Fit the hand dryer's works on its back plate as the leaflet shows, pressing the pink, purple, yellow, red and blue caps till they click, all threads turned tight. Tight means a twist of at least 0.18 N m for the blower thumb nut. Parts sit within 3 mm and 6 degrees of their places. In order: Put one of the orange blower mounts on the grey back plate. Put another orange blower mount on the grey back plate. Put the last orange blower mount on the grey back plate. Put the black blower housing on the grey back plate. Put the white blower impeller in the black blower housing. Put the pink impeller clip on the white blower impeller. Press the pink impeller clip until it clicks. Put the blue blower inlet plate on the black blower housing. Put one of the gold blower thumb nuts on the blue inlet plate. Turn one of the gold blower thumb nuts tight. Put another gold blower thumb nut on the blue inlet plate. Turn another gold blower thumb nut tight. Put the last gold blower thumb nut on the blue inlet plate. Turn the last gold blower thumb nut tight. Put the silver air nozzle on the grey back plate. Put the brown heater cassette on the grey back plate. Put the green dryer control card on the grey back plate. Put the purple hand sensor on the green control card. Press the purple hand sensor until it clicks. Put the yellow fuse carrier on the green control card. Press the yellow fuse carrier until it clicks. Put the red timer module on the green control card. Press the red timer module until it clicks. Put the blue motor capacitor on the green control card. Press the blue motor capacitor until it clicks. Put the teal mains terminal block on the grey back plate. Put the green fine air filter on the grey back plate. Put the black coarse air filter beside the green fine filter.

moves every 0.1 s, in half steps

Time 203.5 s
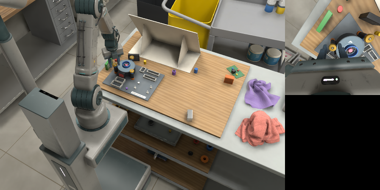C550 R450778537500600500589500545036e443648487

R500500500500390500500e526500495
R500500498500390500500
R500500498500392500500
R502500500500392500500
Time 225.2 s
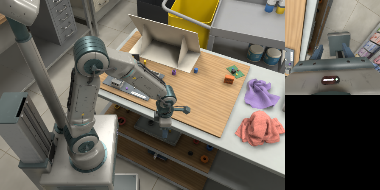C550 R516762414501600500500500400064e457638401

B556500499
B552500500
B543500500
B529500500
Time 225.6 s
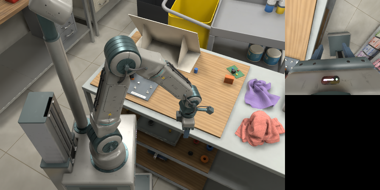C550 R540762414500600500500500400064e480639400

B513500500
B503500505
B499500515
B500500528
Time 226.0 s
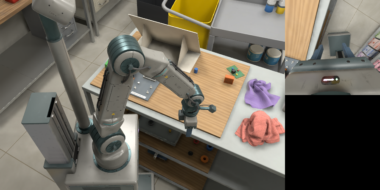C550 R541762416500600500502500400064e483638401

B501500540
R500500502 B501500551
B501500559
B501500566
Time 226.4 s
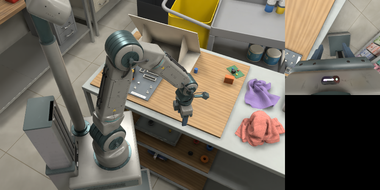C550 R537762429500600500516500401064e481639407

B502500571
B502500576
B502500578
B501500578
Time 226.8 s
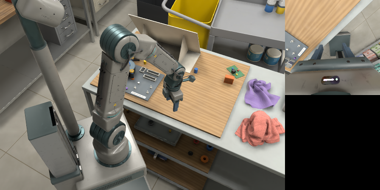C550 R525762452500600500540500408064e477639415

B501500575
B501500571
B502500565
B501500558
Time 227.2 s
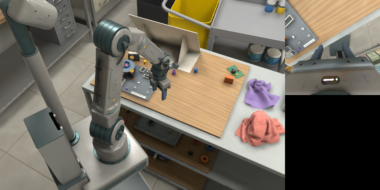C550 R512762466500600500556500417064e472639422

B501500549
B501500538
B501500526
R502500500 B500500514
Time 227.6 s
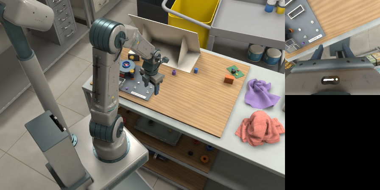C550 R503762474500600500566500425064e468639425

R502500498 B501500508
B506500514
R500500500 B512500530
B518501548
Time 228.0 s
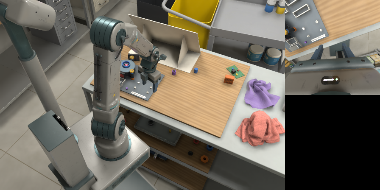C550 R500762480500600500571500429064e468638428

R498500502 B523501560
B525502566
B525502566
B524501561
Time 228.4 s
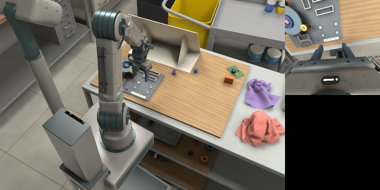C550 R488762497500600500584500445064e467639439

B520501550
B515501538
B509500523
hold
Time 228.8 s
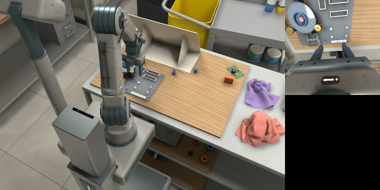C550 R481762505500600500589500454064e466639446

R504500498
R502498498
hold
hold
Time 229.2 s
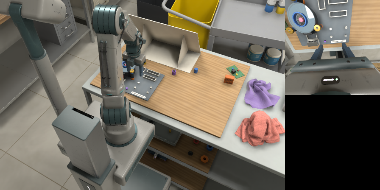C550 R482762504500600500588500453064e466638446

R516484502
R536472503
R568482502500498500500
R592502505
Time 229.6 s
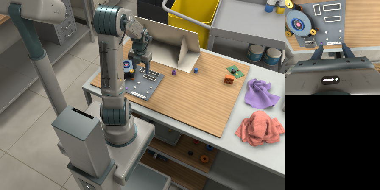C550 R490758505500600500589500454064e468638445

R604512507500498500500
R606512507500496500503
R606512507
R608512509500498500500
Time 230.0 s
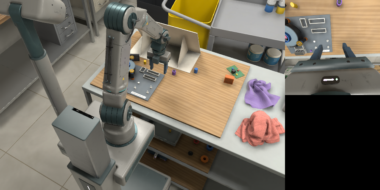C550 R516761507500600500590500456067e476642453

R608512507500498498500
R606510507500496498500
R606510507
R606512507500498500500
